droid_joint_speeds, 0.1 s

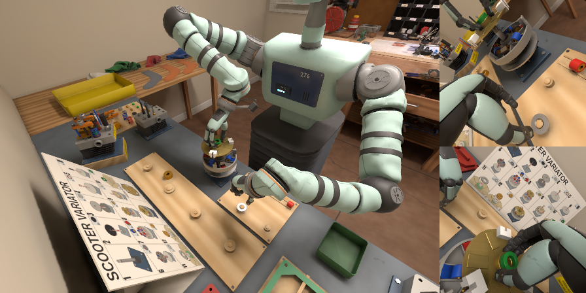R joints 119 52 -104 134 -146 89 -87, 420 -84 151, 2 0 -100, 100 -8 2, 23, tips 12 20 104, 20 55 105, 5 56 105. L joints 51 34 -30 96 109 -101 -8, 485 81 67, 0 0 -100, 0 100 0, 21, tips 13 -15 105, 13 -60 105, 5 -36 63. Torso joints 230. Base. Camera 770 292 580, -52 -54 -66, -70 71 -4

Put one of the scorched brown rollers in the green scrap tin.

[-0.11, 0.57, -0.14, -0.21, 0.08, -0.46, -0.49, 0.91, 0.000, 0.000, 0.000, 0.000, 0.000, 0.000, 0.000, 0.000, 0.000, 0.16, 0.10, -0.02, 0.07, 0.18, -0.06, 0.18, 0.77, 0.000, 0.000, 0.000, 0.005, 0.034, -0.009, 0.000, 0.000, 0.000, 0.000, 0.000, 0.000, 0.00]
